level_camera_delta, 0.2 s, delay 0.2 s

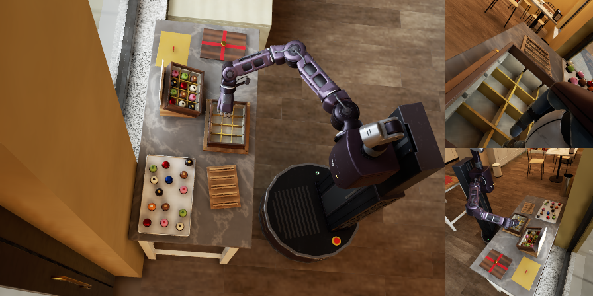R 162 1830 808, 2 100 -8, -9 -8 -99, 0, tips 13 30 105, 13 50 106, 6 37 58, -8 34 51, -18 34 46. Base. Camera 2683, 7 94 34, 100 -8 0

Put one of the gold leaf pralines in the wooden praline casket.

R500447501500500500507t500496500i500503500m500500503r500500504l501499502 B500500500
